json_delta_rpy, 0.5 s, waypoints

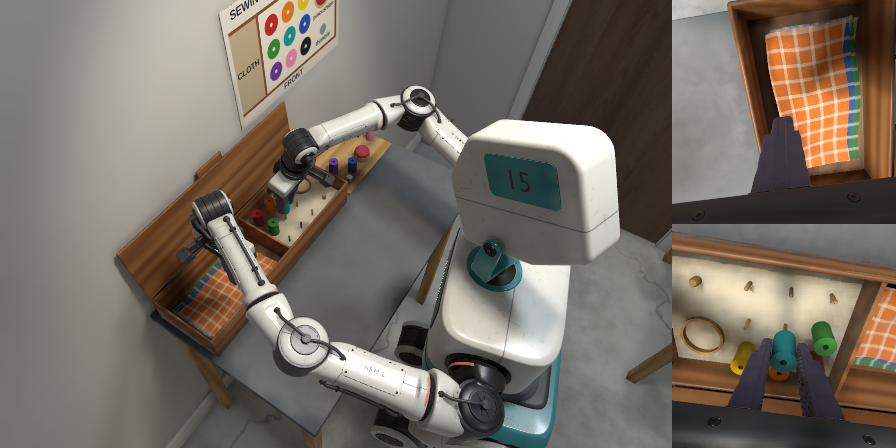R 581 -158 108, 25 -6 -97, 24 97 0, 28. L 591 95 131, 0 0 -100, 97 -24 0, 0. Base. Camera 200 529 1107, 19 -55 -81, -94 -34 1

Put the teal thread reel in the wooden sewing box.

{"right": {"position": {"x": -0.1, "y": -0.4, "z": -11.9}, "rotation": {"roll": 0.4, "pitch": 0.0, "yaw": -0.5}, "grip": 0.20}, "left": {"position": {"x": -0.6, "y": 0.0, "z": 0.1}}, "base": {"forward": 0.0, "left": 0.0, "turn_left": 0.1}}
